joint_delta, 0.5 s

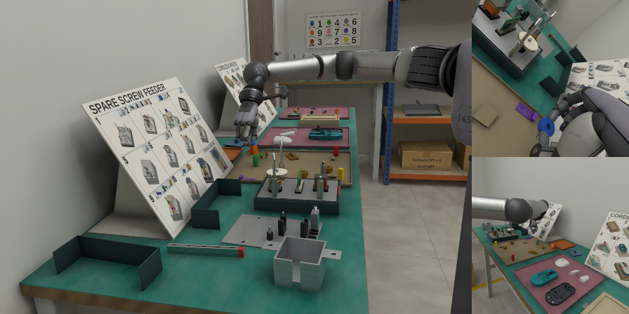R joints 107 90 74 92 -64 -63 -46, 453 -386 84, 0 0 -100, 75 67 0, 8, tips 15 24 90, 15 53 91, 5 37 54, -8 35 49. Torso joints 688. Base. Camera 880 512 369, -37 -88 -30, -91 41 -6

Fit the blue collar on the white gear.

R567440539717296510993492t500503499i501496498m500500500r500500500 B500500500
